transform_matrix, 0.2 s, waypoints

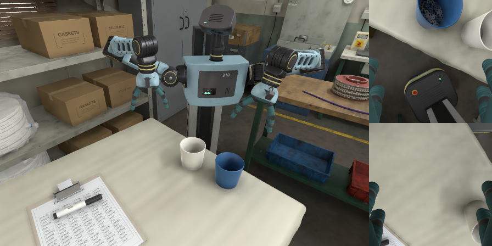R 332 -335 968, 0 0 -100, 0 100 0, 112, tips 19 -66 131, 19 66 131, -19 66 131, -19 -66 131. L 492 18 970, 11 -32 -94, -40 -88 25, 112, tips 19 66 131, 19 -66 131, -19 -66 131, -19 66 131. Camera 1084 -307 1355, -83 12 -54, 13 99 2
right matrix: -1.000 0.000 -0.002 0.332 0.000 1.000 0.003 -0.335 0.002 0.003 -1.000 0.968; gripper: 0.112; thumb: 0.019 -0.066 0.131; index: 0.019 0.066 0.131; middle: -0.019 0.066 0.131; ring: -0.019 -0.066 0.131
left matrix: 0.908 -0.404 0.114 0.492 -0.351 -0.880 -0.320 0.018 0.229 0.250 -0.941 0.970; gripper: 0.112; thumb: 0.019 0.066 0.131; index: 0.019 -0.066 0.131; middle: -0.019 -0.066 0.131; ring: -0.019 0.066 0.131

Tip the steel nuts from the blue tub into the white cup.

right matrix: -1.000 0.000 -0.001 0.332 0.000 1.000 0.001 -0.335 0.001 0.001 -1.000 0.967
left matrix: 0.818 -0.556 0.151 0.504 -0.445 -0.776 -0.447 0.017 0.365 0.298 -0.882 0.960
